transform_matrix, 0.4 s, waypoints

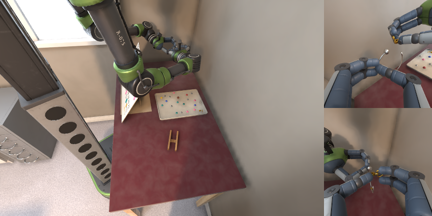R 608 4 260, 71 69 -14, 70 -68 19, 10, tips 0 -18 128, 12 10 131, -12 8 131. L 629 64 231, 63 -77 -14, -72 -51 -47, 0, tips 0 3 129, 12 -6 132, -12 -6 132. Base. Camera -38 -600 732, 42 49 -77, 78 -63 2
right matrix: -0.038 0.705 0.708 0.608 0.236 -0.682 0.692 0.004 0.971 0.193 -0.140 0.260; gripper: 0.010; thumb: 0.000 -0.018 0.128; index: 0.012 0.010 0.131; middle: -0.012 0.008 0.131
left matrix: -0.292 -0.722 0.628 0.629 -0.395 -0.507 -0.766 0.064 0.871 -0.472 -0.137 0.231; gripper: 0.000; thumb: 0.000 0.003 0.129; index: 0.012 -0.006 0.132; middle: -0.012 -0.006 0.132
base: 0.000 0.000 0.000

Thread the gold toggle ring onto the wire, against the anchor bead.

right matrix: -0.038 0.705 0.708 0.607 0.236 -0.682 0.692 0.004 0.971 0.193 -0.140 0.244; gripper: 0.000; thumb: 0.000 -0.016 0.128; index: 0.012 0.007 0.129; middle: -0.012 0.006 0.130
left matrix: -0.292 -0.721 0.628 0.629 -0.394 -0.507 -0.766 0.064 0.871 -0.472 -0.136 0.231; thumb: 0.000 0.000 0.128; index: 0.012 -0.002 0.129; middle: -0.012 -0.002 0.129
base: 0.000 0.000 0.001
